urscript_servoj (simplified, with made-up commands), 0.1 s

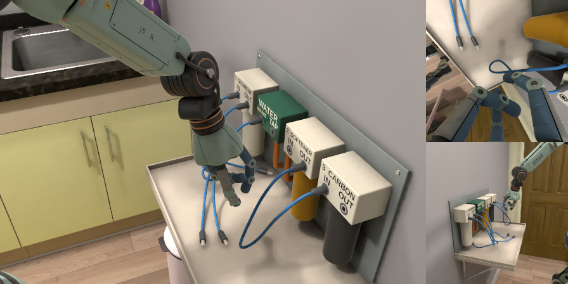R joints -18 12 115 -29 37 85, 456 86 1020, 27 -18 -95, 67 -68 32, 31, tips 0 28 102, 18 11 146, -19 11 146. Torso joints 285. Camera 270 -487 1564, 20 79 -58, 97 -26 -2
servoj([-0.3212, 0.2131, 2.0102, -0.5006, 0.6507, 1.4751])
rq_move(199)
set_thumb([0.000, 0.028, 0.102])
set_index([0.018, 0.011, 0.146])
set_middle([-0.019, 0.011, 0.146])
set_torso([0.285])

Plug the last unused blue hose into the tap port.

servoj([-0.3761, 0.2464, 2.0052, -0.5142, 0.7166, 1.6874])
set_index([0.018, 0.010, 0.146])
set_middle([-0.018, 0.010, 0.146])
